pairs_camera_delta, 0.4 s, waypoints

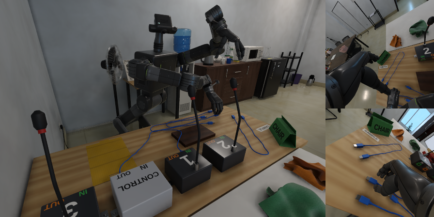R 369 18 1124, 7 89 44, 50 35 -79, 29, tips 15 25 124, 21 69 125, 4 69 125, -13 69 122, -28 71 109. L 336 -265 837, 0 91 40, -81 -23 53, 96, tips 15 12 123, 21 -106 124, 4 -106 125, -13 -107 122, -28 -104 102. Base. Camera 1269, 0 -91 -40

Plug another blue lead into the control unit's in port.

R: position x=-1 y=+13 z=+5 grip=+1 thumb thumb_x=+0 thumb_y=+0 thumb_z=+1 index index_x=+1 index_y=+0 index_z=+0 middle middle_x=+0 middle_y=+0 middle_z=+0 ring ring_x=+0 ring_y=+1 ring_z=+0 little little_x=+0 little_y=+0 little_z=+0 | L: position x=+0 y=+0 z=+0 | base forward=+0 left=+0 turn_left=+0.0
